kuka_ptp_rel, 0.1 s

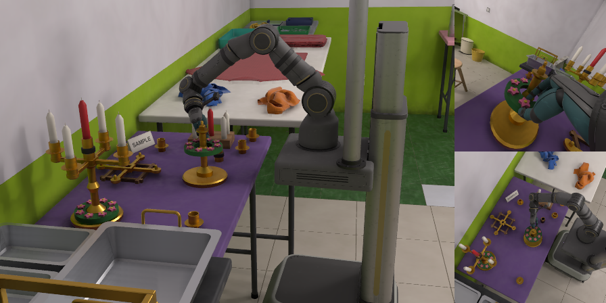R joints 0 36 1 93 50 86 -107, 407 149 840, -42 23 -88, -4 96 27, 11, tips 13 23 104, 13 56 105, 5 38 53. Torso joints 427. Camera -139 1783 1460, 26 -89 -36, -96 -27 -4

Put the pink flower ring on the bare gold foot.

PTP_REL {A1 0.06, A2 2.02, A3 0.14, A4 -0.16, A5 0.14, A6 -1.25, A7 -1.38}
GRIP(0.0)
